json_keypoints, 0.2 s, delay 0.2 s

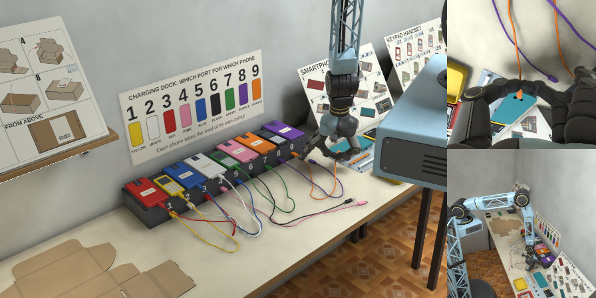R 481 -451 41, 6 -10 -99, 98 17 4, 0, tips 0 -13 158, 30 108 170, 0 6 161, -30 108 170. Base. Camera 17 808 822, 52 -71 -48, -83 -55 -8
{"arm": {"points": [473.7, -438.8, 160.2, 470.9, -452.7, 40.6, 490.5, -449.2, 41.4], "thumb": [0.0, -13.2, 158.0], "index": [30.3, 108.0, 169.7], "middle": [0.0, 6.2, 160.6], "ring": [-30.3, 107.9, 169.9]}, "base": [0.0, 0.0, 0.000]}

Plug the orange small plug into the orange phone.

{"arm": {"points": [478.5, -438.2, 180.9, 475.3, -450.8, 61.2, 494.6, -445.4, 61.8], "thumb": [0.0, -9.8, 155.8], "index": [30.3, 110.6, 168.0], "middle": [0.0, 0.1, 157.4], "ring": [-30.3, 109.1, 168.5]}, "base": [0.1, 0.0, 0.000]}
